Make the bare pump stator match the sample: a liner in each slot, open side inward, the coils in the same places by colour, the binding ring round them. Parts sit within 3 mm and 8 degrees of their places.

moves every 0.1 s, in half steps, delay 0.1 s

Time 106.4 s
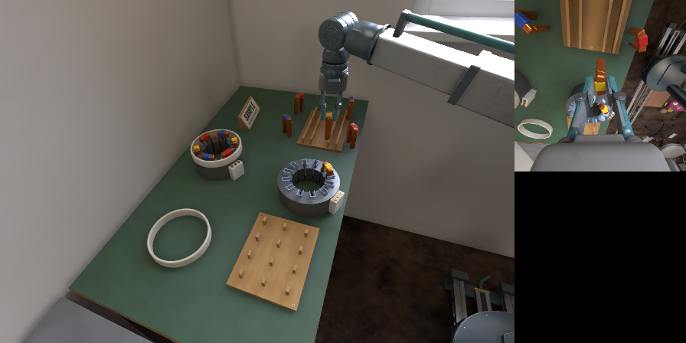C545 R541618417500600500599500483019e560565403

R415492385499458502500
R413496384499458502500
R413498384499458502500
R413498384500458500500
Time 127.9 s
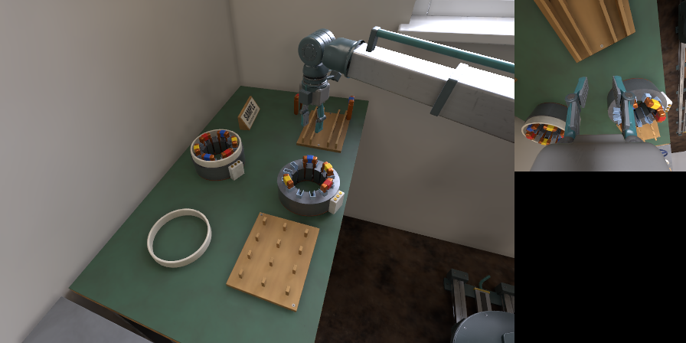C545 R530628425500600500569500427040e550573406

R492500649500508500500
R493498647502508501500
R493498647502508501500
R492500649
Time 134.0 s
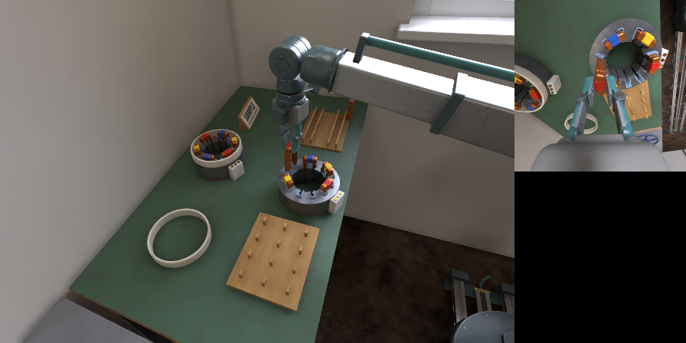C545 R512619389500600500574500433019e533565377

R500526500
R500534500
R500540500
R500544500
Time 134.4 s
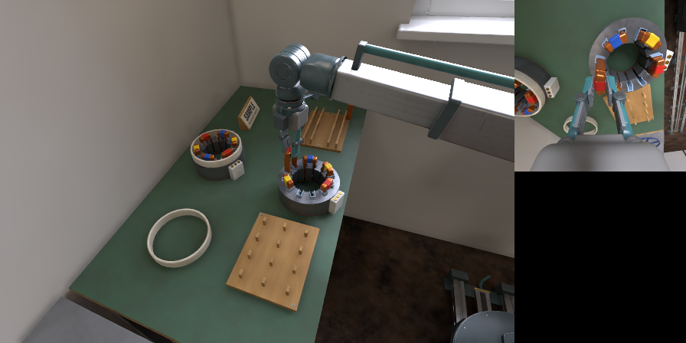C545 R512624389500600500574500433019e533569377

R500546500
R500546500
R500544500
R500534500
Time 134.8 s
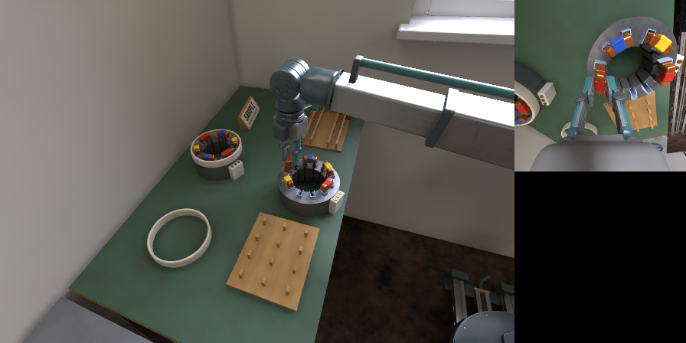C545 R512631389500600500574500433019e533575377

R500524500
R500514500
hold
hold
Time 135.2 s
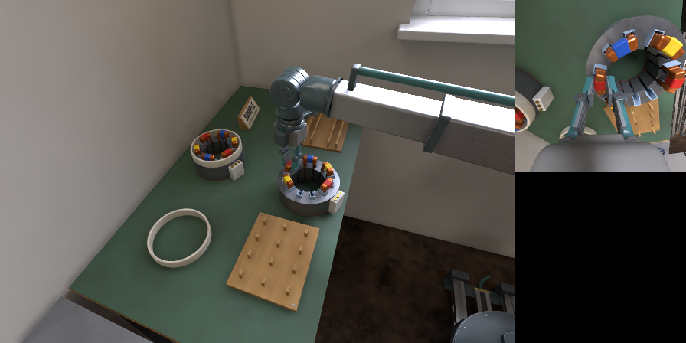C545 R512635389500600500574500433019e533579377

R500502500500500500521
hold
hold
hold
hold
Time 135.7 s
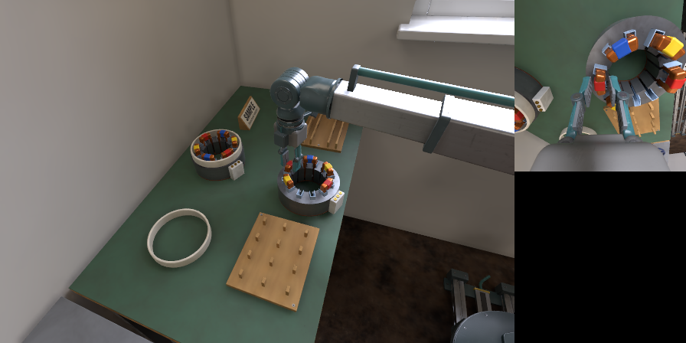C545 R511635389500600500574500433033e533580377

hold
R502496501
R504478502
R509458509
R528450535500496500500
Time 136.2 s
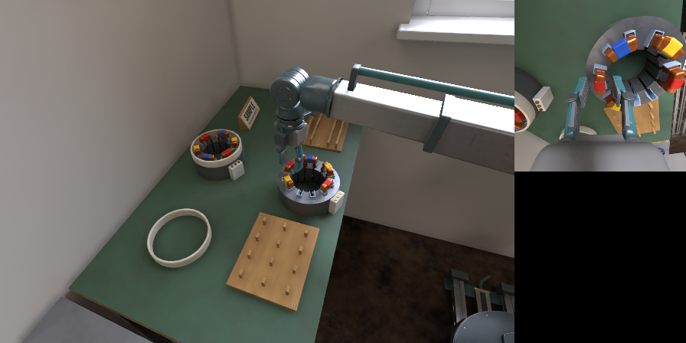C545 R512635389500600500574500433040e533579377

R550456563500494500500
R570472590500490500500
R582486602500486500500
R586496609500482500500
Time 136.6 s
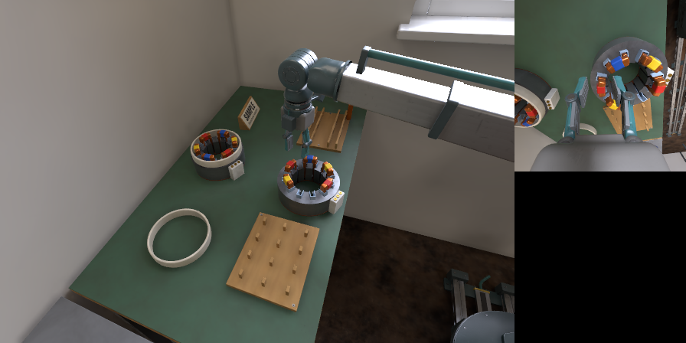C545 R518627397500600500576500435040e539573384

R587500611500480500500
R587500611500480500500
R589500612501480498500
R590500610501480498500
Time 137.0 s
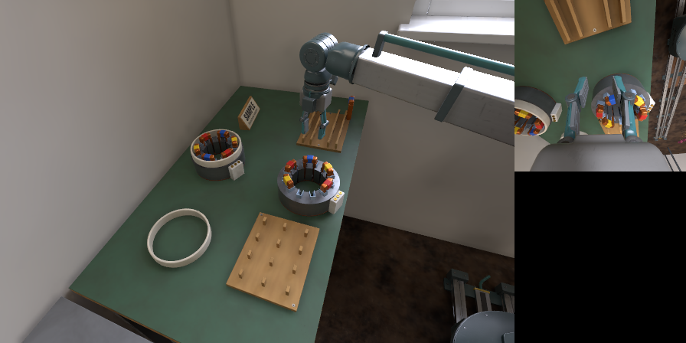C545 R532627415499600500582500443040e551572399

R589500612503480499500
R587500611502480501500
R587500611502480501500
R588500609500480500500
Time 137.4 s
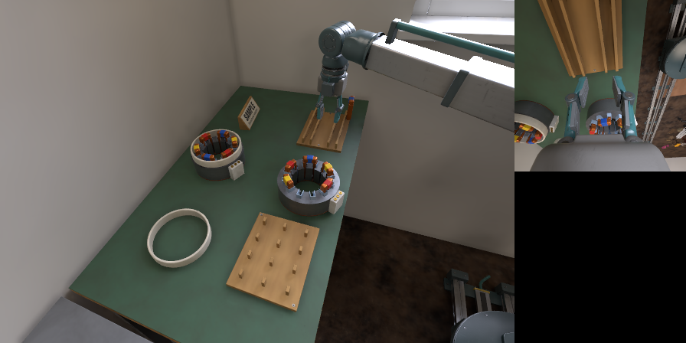C545 R546627433500600500588500452040e564572415

R590500610501480498500
R590500610501482498500
R586500609501484498500
R573504594
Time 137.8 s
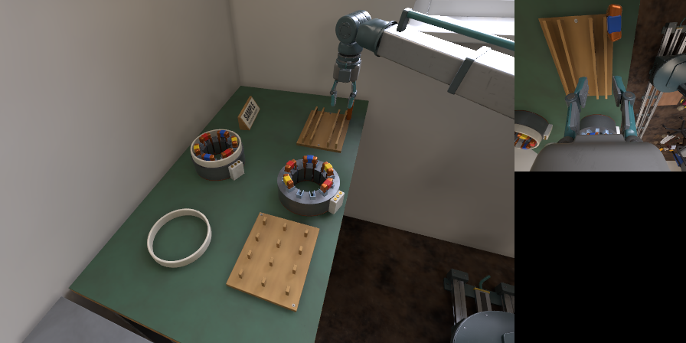C545 R561627451500600500593500463040e576572431

R557506573500494500500
R535506543
R518504522
hold
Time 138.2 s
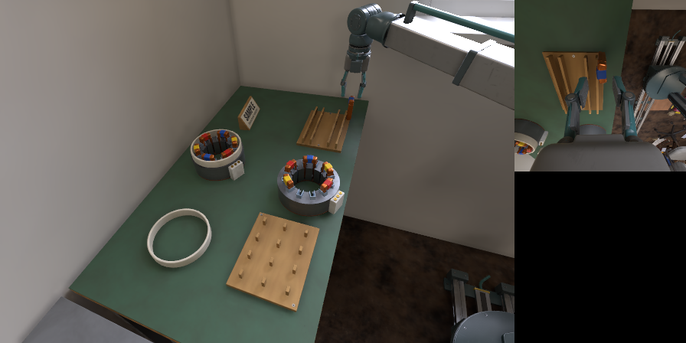C545 R571628464500600500594500467040e585573443

hold
hold
hold
R499512497500498500500
R499524497500496500500
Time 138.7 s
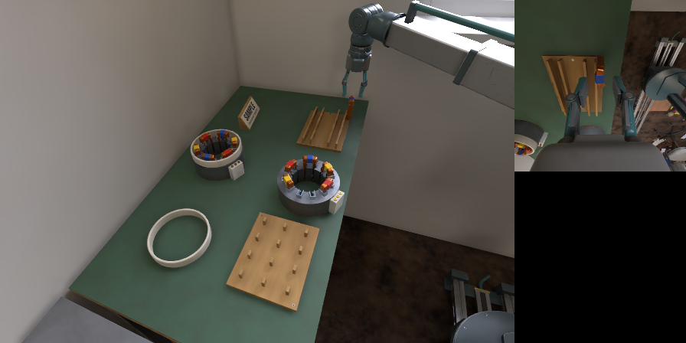C545 R572628465500600500594500467040e585573444

R499534497
R498534499
hold
R500512500
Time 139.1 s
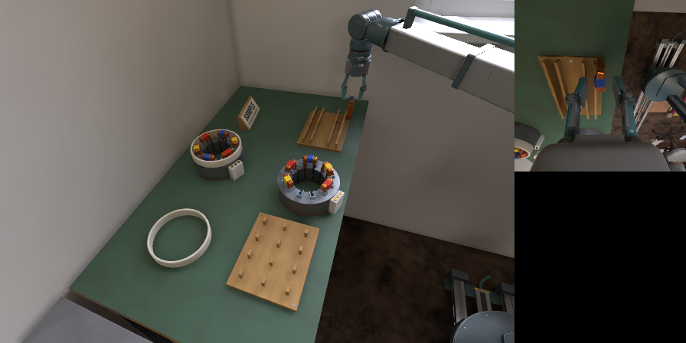C545 R572632465500600500595500469040e585577443

hold
hold
hold
R500502500500500500472
hold
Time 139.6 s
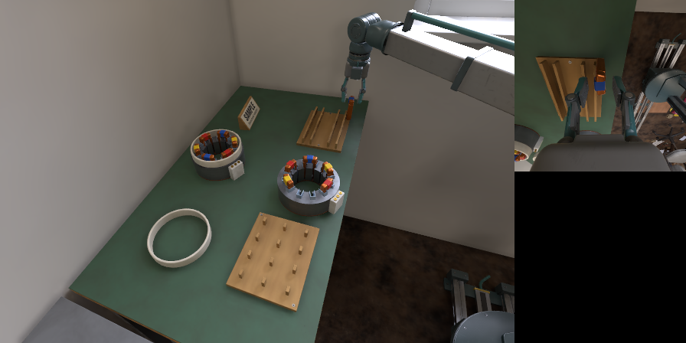C545 R571634465500600500595500469040e585578443

hold
hold
hold
hold
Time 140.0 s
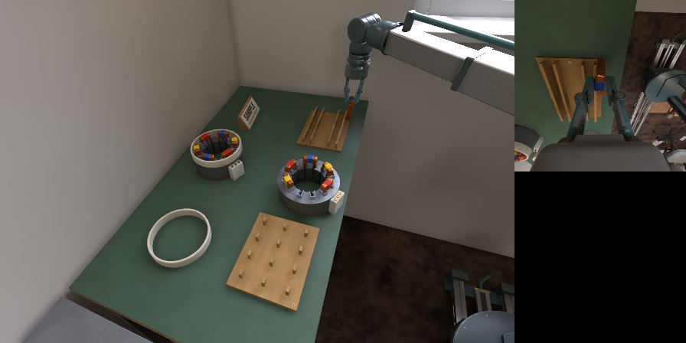C545 R571634465500600500595500469019e585578443

R500496500
R500476500
R497450496500498500504
R491418482500494500500
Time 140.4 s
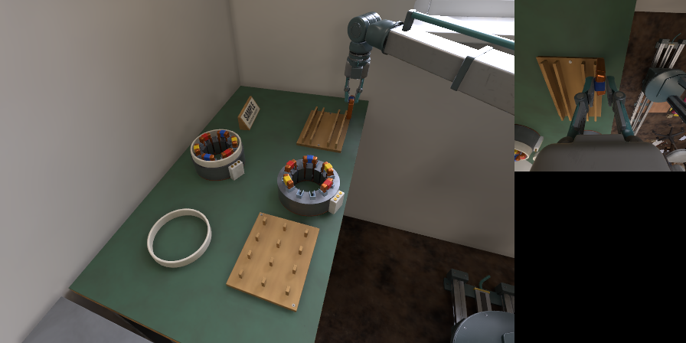C545 R571632465500600500595500469019e585578443

R480398462500486500500
R466404431500474500500
R452422405500460500500
R442448387500448500500
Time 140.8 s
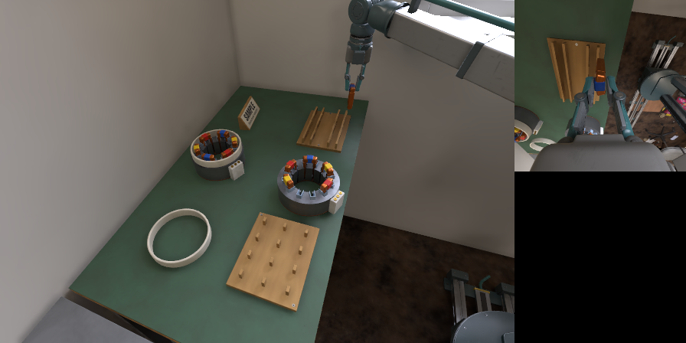C545 R568618458500600500597500478019e583565439

R436466377500438500500
R435482375500434500500
R434490372500432500500
R434496372500430500500
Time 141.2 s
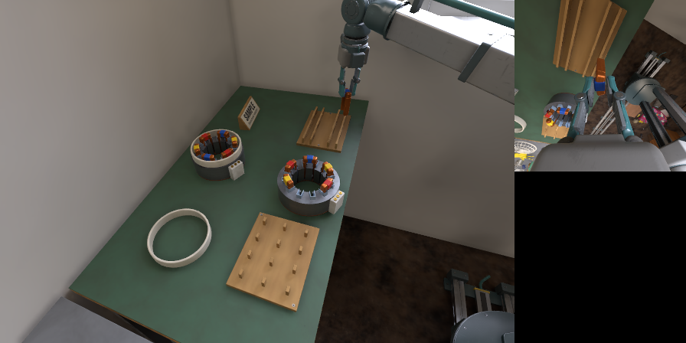C545 R558612438500600501599500511019e575560421

R434498372500430500500
R434500372500430500500
R434500372498432499500
R432500371498432499500
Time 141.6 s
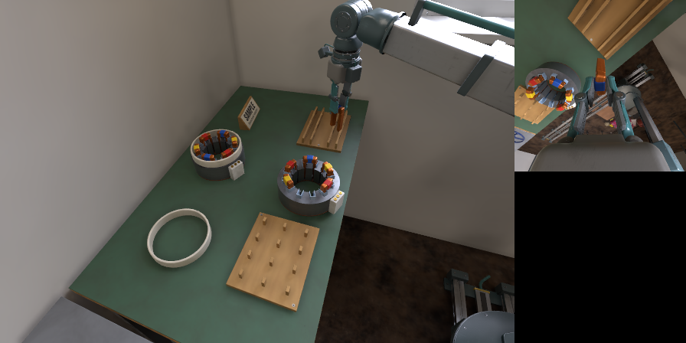C545 R547612418500600501587500548019e566559403

R432498371498432499500
R434498372500430500500
R434500372500430500500
R434500372500432500500
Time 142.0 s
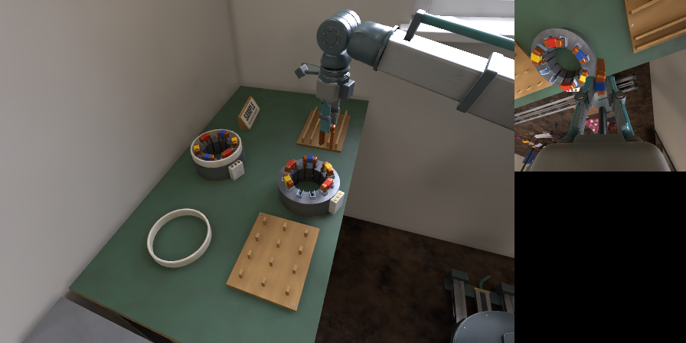C545 R536612397500600501563499578019e557560384

R434502372500434500500
R434504372500444500500
R436510377500454500500
R449524401497470501500
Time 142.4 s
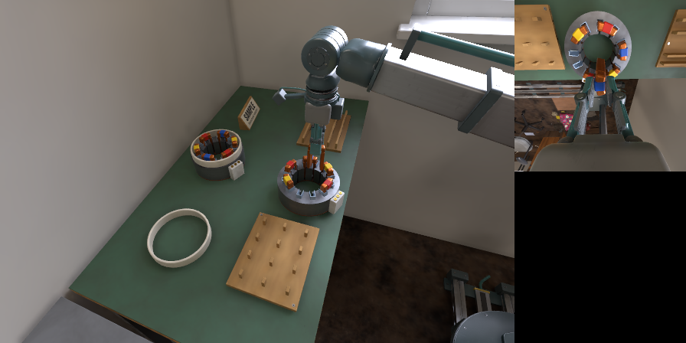C545 R525612376500600501532499595019e548560366

R464534430497482501500
R481530460
hold
hold
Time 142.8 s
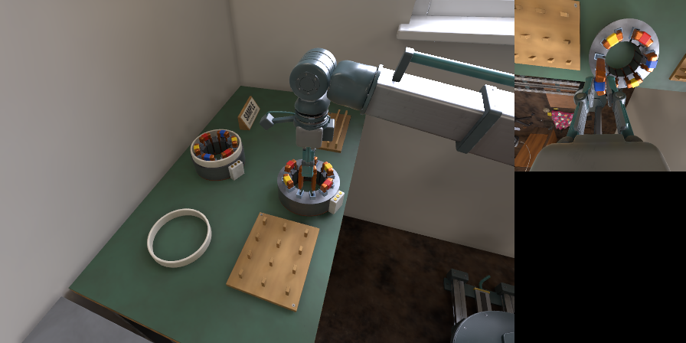C545 R520617365500600500522500598019e542564355

hold
R500500500
hold
R502502501
R501506503
R503510504
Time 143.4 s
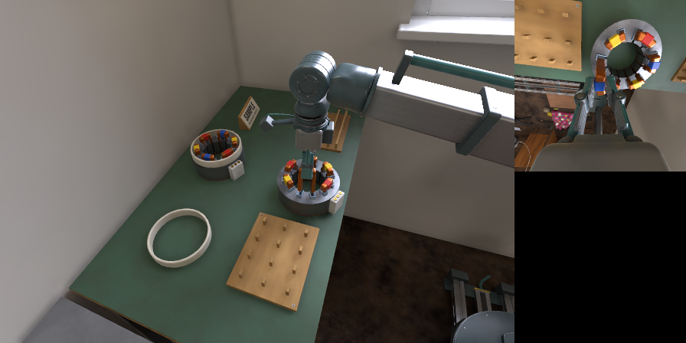C545 R519618365500600500521500598019e542565354

R501514503
R502518501
R500524500
R500530500
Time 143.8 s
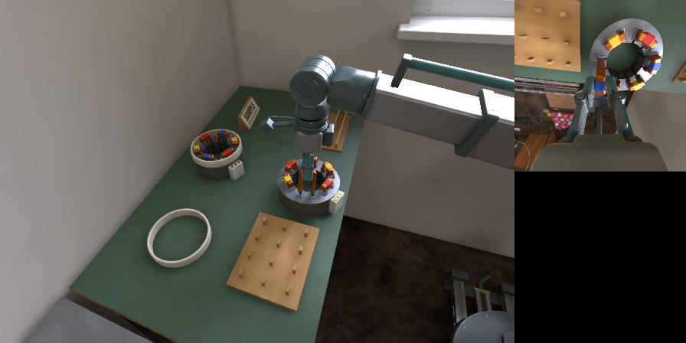C545 R520620365500600500521500598019e542567355

R500536500
R500542500
R500546500
R500546500
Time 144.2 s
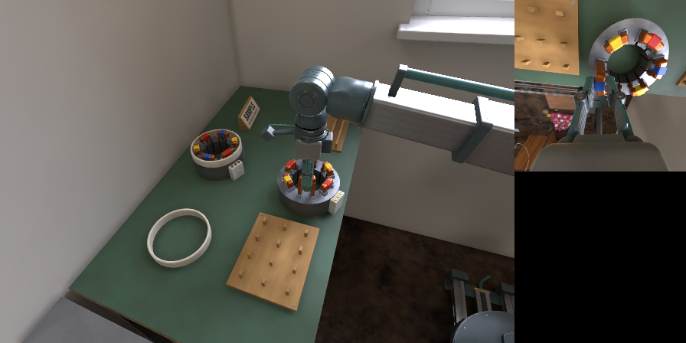C545 R520626365500600500521500598019e542571355

R500546500
R500540500
R500530500
R500518500
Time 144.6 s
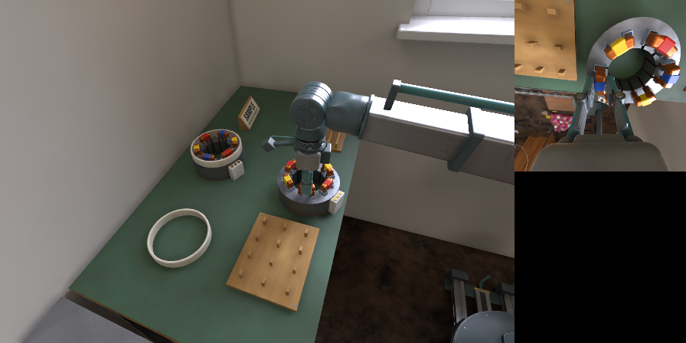C545 R520633365500600500521500598019e542578355

hold
hold
hold
R500502500500500500511
hold
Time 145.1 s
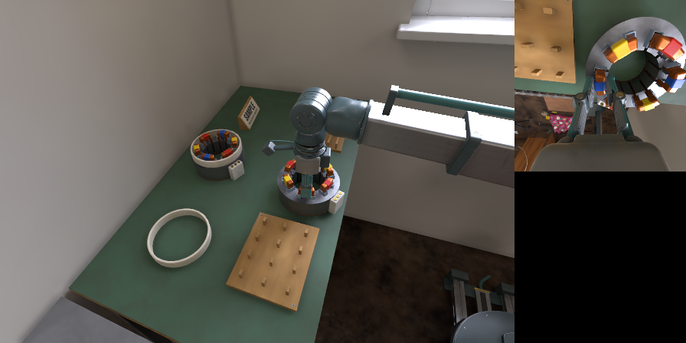C545 R520635365500600500521500598019e543580355

hold
hold
hold
hold
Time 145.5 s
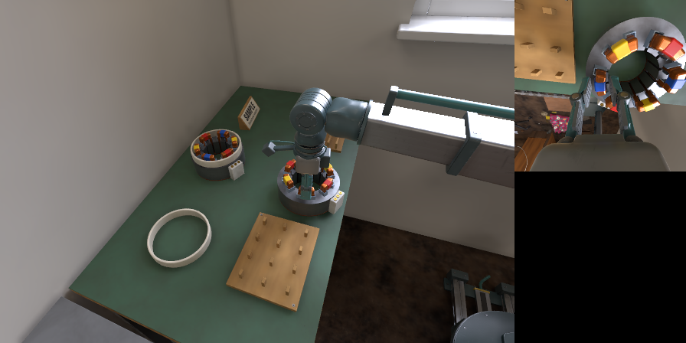C545 R520636365500600500522500598030e543580355

R498490499
R494472499
R470462497500502500500
R434466496500508500500
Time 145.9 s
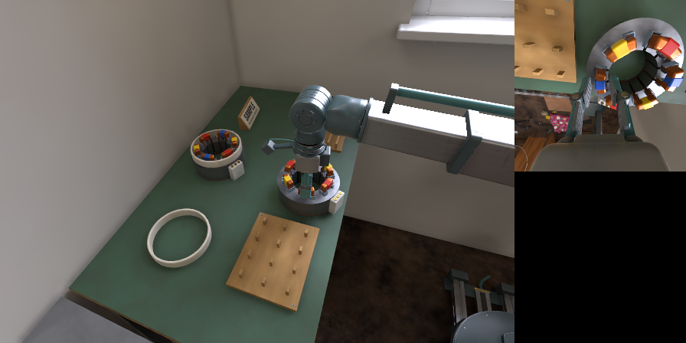C545 R519633365500600500522500598030e542579355

R395480493500516500500
R370490490500526500500
R359496489500532500500
R353498489500534500500
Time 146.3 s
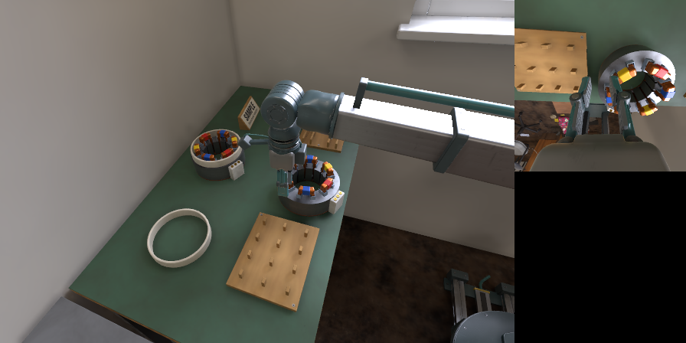C545 R503630364500600500531500595030e529575354

R352500491500536500500
R350500490500536500500
R351504488500538500500
R353510489500538500500
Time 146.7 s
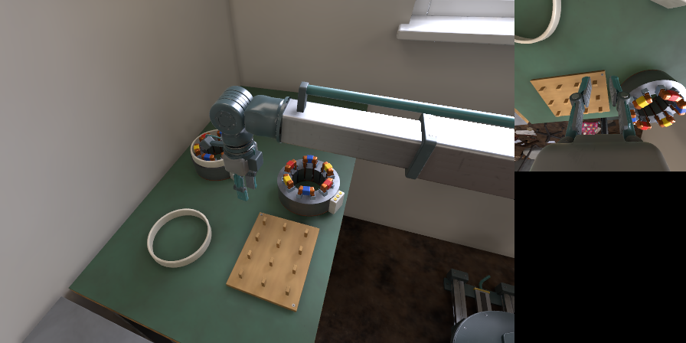C545 R479630362500600500549500587030e505575354

R357528489499536502500
R368550489501534503500
R393568492501528503500
R428576493500518500500
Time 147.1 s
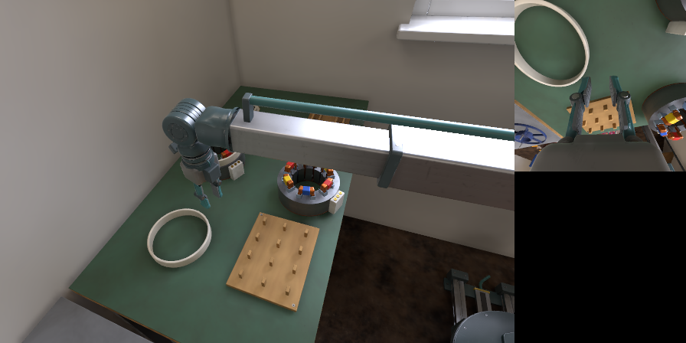C545 R457635360500600500566500575030e483578353

R461562497500510500500
R485540500
hold
hold
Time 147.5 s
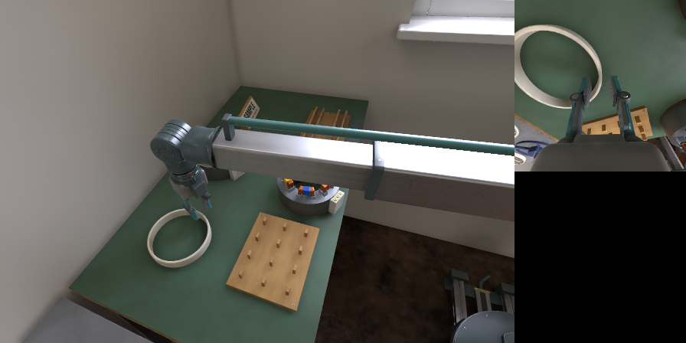C545 R450644360501600500570499571030e473587352

hold
R500512500
R499522502
R499532502
R499532502
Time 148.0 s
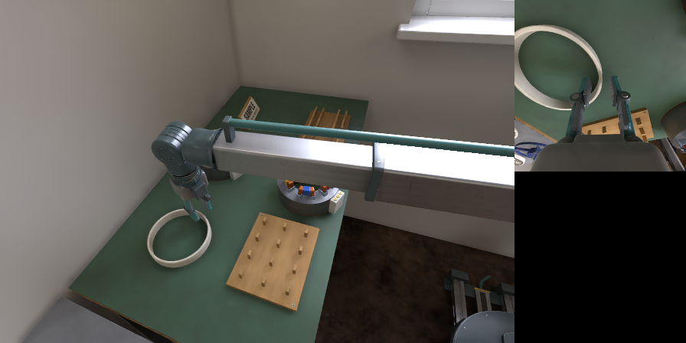C545 R450646360500600500570500571030e473589352

R500524500
hold
hold
hold
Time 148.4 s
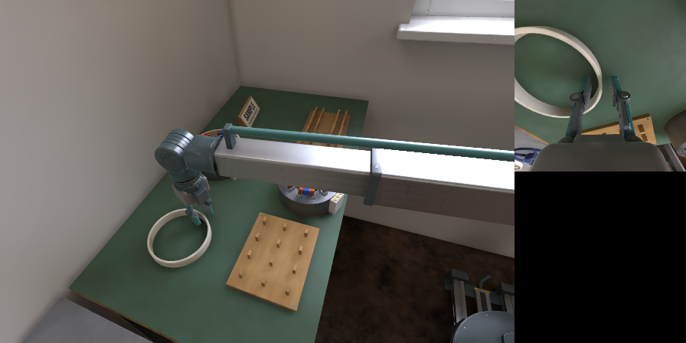C545 R450650360500600500570500571030e473593353

hold
R500500500500500500470
hold
hold
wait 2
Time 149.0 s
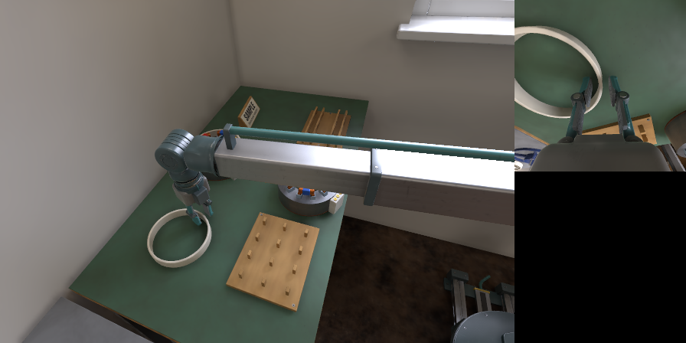C545 R450650360500600500570500571023e473593352

hold
hold
hold
R500486500
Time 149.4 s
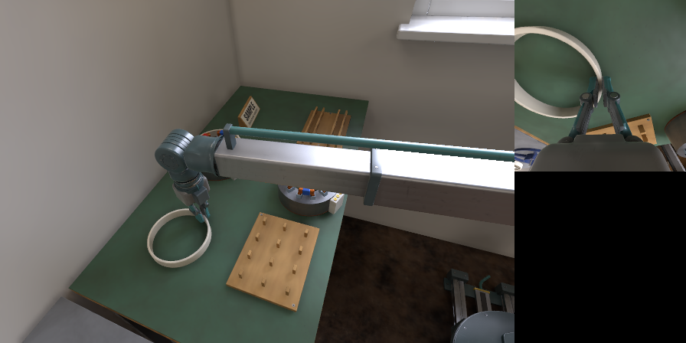C545 R450650360500600500570500571006e473593353

R502462501
R507428503
R521396507
R542380515
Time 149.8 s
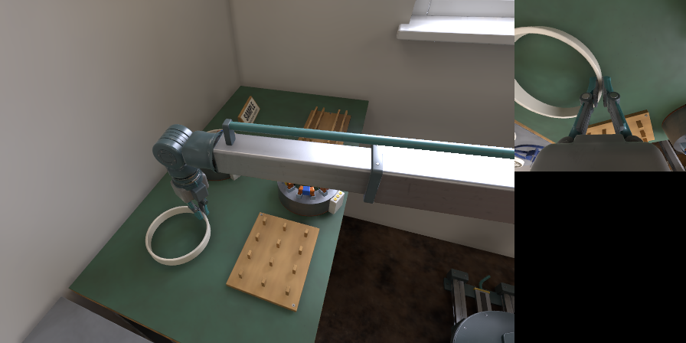C545 R450645360500600501570499571006e474588352

R568380525499498502500
R594398535
R614422544
R627446550500498500500
